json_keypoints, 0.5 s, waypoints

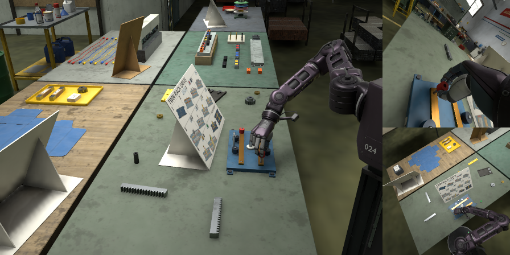R 167 -382 66, 16 6 -99, 94 30 17, 16, tips 13 24 104, 20 53 105, 5 53 105, -8 35 51, -18 34 46. Base. Camera 974 387 739, -49 -74 -46, -83 56 -2
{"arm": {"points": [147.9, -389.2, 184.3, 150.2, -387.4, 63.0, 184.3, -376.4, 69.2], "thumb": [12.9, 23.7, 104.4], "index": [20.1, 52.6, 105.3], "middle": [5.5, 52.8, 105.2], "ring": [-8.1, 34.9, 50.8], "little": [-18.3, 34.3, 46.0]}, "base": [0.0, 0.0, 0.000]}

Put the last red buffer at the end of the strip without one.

{"arm": {"points": [153.0, -389.0, 177.5, 157.4, -385.1, 57.1, 178.2, -378.4, 60.1], "thumb": [12.9, 28.7, 103.2], "index": [19.9, 49.2, 104.6], "middle": [5.3, 50.2, 104.6], "ring": [-8.2, 35.1, 50.1], "little": [-18.1, 34.3, 46.0]}, "base": [-0.1, 0.0, 0.000]}
